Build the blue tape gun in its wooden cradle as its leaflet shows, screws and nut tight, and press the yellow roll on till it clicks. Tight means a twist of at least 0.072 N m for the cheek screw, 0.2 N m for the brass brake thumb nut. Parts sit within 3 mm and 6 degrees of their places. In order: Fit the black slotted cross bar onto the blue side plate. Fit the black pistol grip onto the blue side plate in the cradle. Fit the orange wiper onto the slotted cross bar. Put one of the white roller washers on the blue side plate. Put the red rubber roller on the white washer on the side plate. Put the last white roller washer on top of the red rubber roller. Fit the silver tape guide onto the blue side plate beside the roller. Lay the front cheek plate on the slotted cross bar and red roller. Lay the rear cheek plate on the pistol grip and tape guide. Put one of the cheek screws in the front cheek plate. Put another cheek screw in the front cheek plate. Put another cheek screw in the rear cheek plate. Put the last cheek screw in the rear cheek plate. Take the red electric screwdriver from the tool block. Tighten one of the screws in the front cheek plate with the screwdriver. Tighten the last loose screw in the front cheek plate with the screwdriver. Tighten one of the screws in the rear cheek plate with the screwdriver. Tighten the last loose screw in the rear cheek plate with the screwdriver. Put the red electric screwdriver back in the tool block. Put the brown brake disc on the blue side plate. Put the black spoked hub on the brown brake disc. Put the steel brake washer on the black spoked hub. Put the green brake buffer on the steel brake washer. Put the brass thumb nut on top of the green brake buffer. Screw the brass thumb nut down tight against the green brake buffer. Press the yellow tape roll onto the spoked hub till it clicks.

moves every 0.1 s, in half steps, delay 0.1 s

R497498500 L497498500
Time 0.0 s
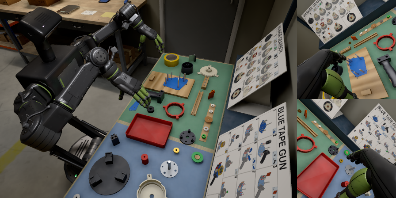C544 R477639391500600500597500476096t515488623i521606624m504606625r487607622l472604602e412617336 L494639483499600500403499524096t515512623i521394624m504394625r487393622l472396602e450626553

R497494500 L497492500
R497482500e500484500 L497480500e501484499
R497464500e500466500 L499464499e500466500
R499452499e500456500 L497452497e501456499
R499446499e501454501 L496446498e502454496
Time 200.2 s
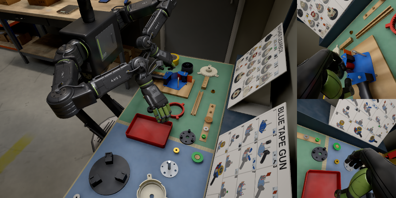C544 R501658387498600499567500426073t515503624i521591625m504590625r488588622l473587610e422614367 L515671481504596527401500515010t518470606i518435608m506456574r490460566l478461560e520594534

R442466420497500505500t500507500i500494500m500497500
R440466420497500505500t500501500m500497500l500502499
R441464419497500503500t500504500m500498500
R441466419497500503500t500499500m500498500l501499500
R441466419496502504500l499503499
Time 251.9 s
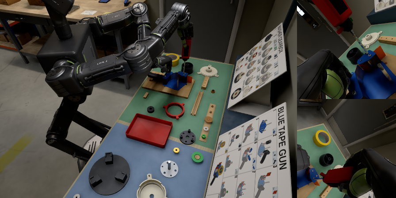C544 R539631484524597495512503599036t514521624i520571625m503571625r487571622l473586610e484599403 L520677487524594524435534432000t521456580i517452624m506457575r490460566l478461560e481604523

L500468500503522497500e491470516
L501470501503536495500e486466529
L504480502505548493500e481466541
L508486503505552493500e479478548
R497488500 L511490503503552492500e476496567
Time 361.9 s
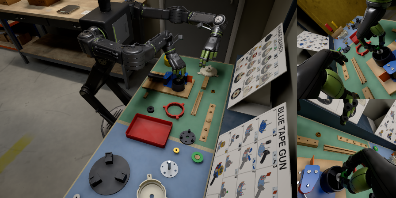C544 R532674471500600500560500420010t515534624i524558625m506559625r490543556l478542551e477613427 L569660478488597477546526585084t514502624i524404625m506404626r490460566l478461560e537626560

R497500500
R497502500
R497504500
R497504500
R499506501
R499506501
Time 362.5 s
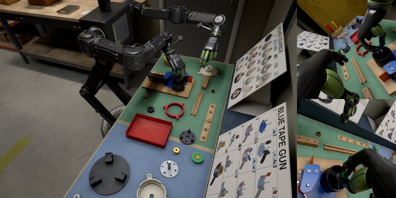C544 R532675471500600500560500420010t515534624i524558625m506559625r490543556l478542551e477614427 L569660478488597477546526585084t514502624i524404625m506404626r490460566l478461560e537626560

hold
R497500500
Rt499510497
hold
hold
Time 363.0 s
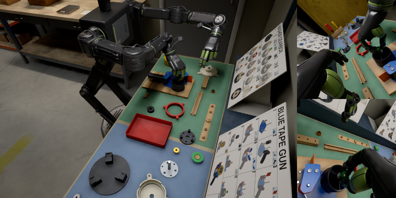C544 R532676471500600500560500420010t515534624i524558625m506559625r490543556l478542551e477615427 L569660478488597477546526585084t514502624i524404625m506404626r490460566l478461560e537626560

R497504500
R499512499
R499512499
R499508499t500508498i499496499m500496498e501502501
R499504499t500503499i500499499m500499499e500496500
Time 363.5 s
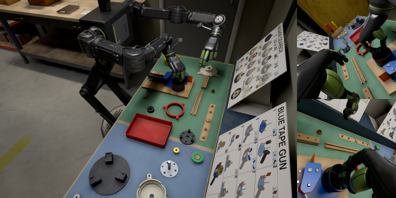C544 R532679471499600500560500420010t514533624i524558625m506559625r490543556l478542551e477616427 L569660478488597477546526585084t514502624i524404625m506404626r490460566l478461560e537626560

Rt500499500i500501500m500501500
R497500500t500497500i500504500m500504501
Rt500496500i500506501m500506501
Rt500493499i500509500m500510500r500498504l501498502
Rt500495500m500507500r500499504l500499503
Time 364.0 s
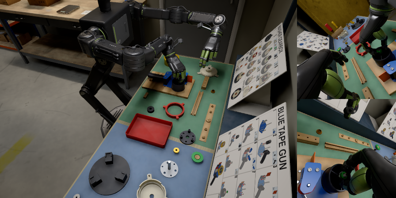C544 R532679470500600500560500420020t514529624i524563625m506563625r490543556l478542551e477615427 L569660478488597477546526585084t514502624i524404625m506404626r490460566l478461560e537626560

Rm501503500r500498507l500498506
hold
R499498501r500500503l500500503
Rt501501500r500500502l501500502
Rr500500502
hold
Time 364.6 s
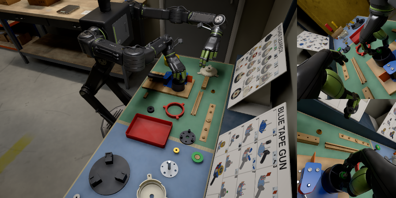C544 R532679470500600500560500420028t515525624i524568625m507568625r490541565l479539559e477615427 L569660478488597477546526585084t514502624i524404625m506404626r490460566l478461560e537626560

R497494500t500494500i499506500m500507500r500500501l500500501
R497474500
R498454491501496499500i500505500
R494454463501486499500t500498500
R489464430500478500500
R484478407500474500500e416488430
